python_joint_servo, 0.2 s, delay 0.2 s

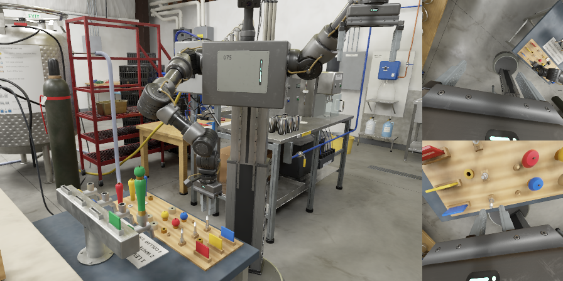R joints 72 2 -126 94 -54 -20 26, 376 -62 96, 0 0 -100, -43 -90 0, 28. L joints -29 147 38 89 -84 47 125, 493 397 671, 0 0 -100, 0 -100 0, 110. Torso joints 916. Base. Camera 1350 267 655, -92 -30 -26, -31 95 1
right.servo_j([1.252, 0.039, -2.202, 1.635, -0.943, -0.354, 0.457])
right.gripper.move(0.028)
left.servo_j([-0.501, 2.562, 0.663, 1.559, -1.460, 0.825, 2.188])
left.gripper.move(0.110)
torso.move(0.916)
base.move(0.000, 0.000, 0.000)

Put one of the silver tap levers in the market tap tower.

right.servo_j([1.159, 0.043, -2.177, 1.508, -0.923, -0.372, 0.342])
left.servo_j([-0.502, 2.559, 0.664, 1.562, -1.458, 0.822, 2.191])
torso.move(0.917)
